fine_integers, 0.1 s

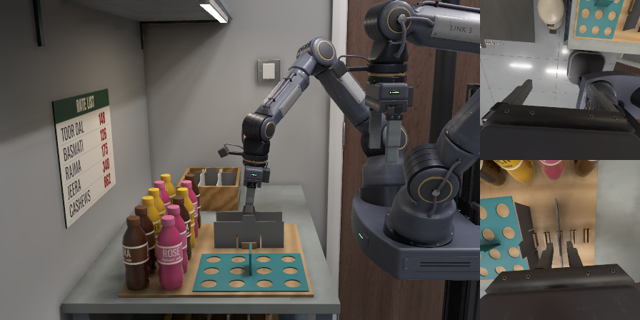R 476 12 97, 13 0 -99, 2 -100 0, 26. L 218 382 335, 0 0 -100, 0 -100 0, 110. Base. Camera 438 1218 510, 5 -97 -23, -100 -5 -2
47636,1155,9744,31335,295,2038,2633,21814,38243,33518,31407,1,-33,11000,0,0,0

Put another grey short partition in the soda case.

47671,1203,9029,31343,293,2081,2633,21792,38259,33518,31412,0,-14,11000,0,-24,0
